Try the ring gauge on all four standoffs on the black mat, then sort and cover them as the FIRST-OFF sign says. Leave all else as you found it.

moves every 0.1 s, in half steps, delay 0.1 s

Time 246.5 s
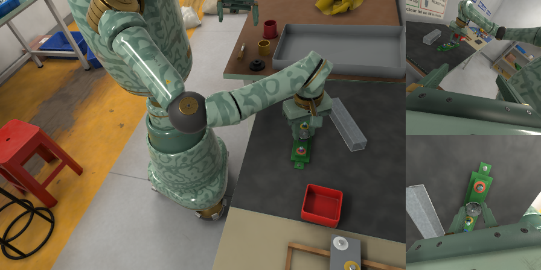C548 R543664383499600501401499490034e474607361 L509623479496528404405469494110e486598599

R500500500500564500500
R500500500499524498500
hold
hold
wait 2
R500500500500498500512
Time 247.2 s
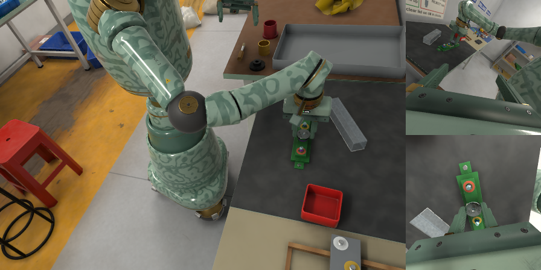C548 R543664383500600500404500529034e474606360 L509623479496528404405469494110e486598599

R500500500500490500500
R498498501500456500500
R498498501500418500500
R500500500500400500500
R500500500500396500500
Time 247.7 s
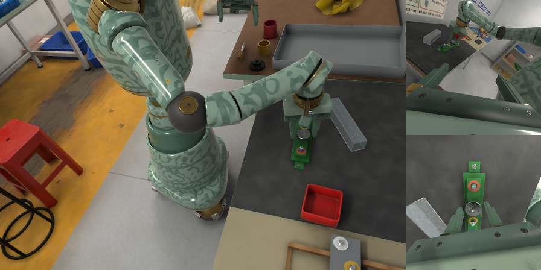C548 R543664383500600500400500497046e474606360 L509623479496528404405469494110e486598599

R500498500500396500500e498510504
R498498501500396500500
R498500501500396500500
R500500500500396500500
R500500500500396500500
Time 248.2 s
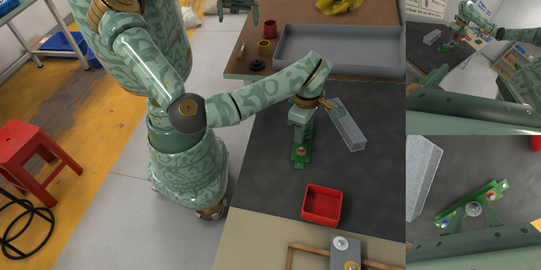C548 R543664383500600500446500416046e473608361 L509623479496528404405469494110e486598599

R498498501500396500500
R498498501500396500500
R500498500500396500500e500510507
R500500500500394500500
R499500498500396500500
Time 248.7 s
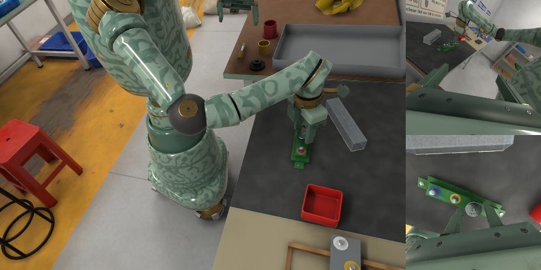C548 R543663383500600501540501408046e473610362 L509623479496528404405469494110e486598599

R499500498500396500500
R500500500500396500500
R500498500500396500500
R498498501499396498500
R498500501499396498500
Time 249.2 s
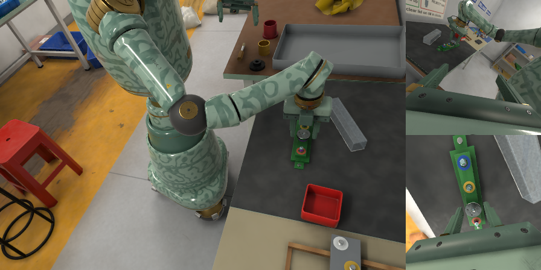C548 R543664383499600501598501482046e473611363 L509623479496528404405469494110e486598599

R500500500500404500478e499510505
R500498500500440500500
R498500501500478500500
hold
hold
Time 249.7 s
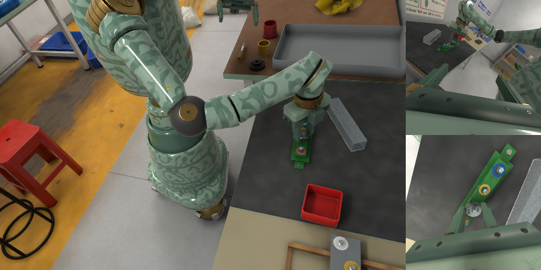C548 R543664383500600500589500546034e473612363 L509623479496528404405469494110e486598599

R500500500500502500500
R500500500500510500500
R500500500500548500500
R500500500500588500500
R500500500500608500500
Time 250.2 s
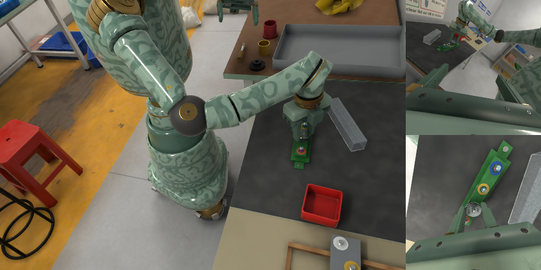C548 R543664383499600500595500532034e473612363 L509623479496528404405469494110e486598599

R500500500500606500500
R500500500500580500500
R500500500500552500500
R500500500500540500500
R500500500500538500500
